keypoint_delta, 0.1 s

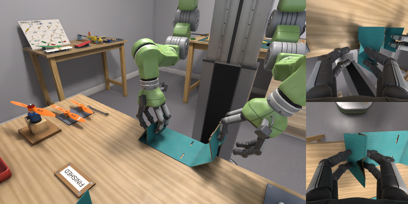R 9 380 511, 11 99 -9, 80 -14 -59, 22, tips 19 -20 145, 18 18 144, -18 19 144, -18 -21 145. L 219 323 374, -37 89 28, -71 -46 53, 34, tips 18 25 146, 18 -25 146, -18 -25 147, -18 25 146. Base. Camera 418, 0 48 88, 100 -1 0

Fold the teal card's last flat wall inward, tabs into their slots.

R501509501513498493489502510t500510496i500486495m500484494r500518493 L473500519497498503503502498t500500500i500500500m500500500r500501500 B500500500
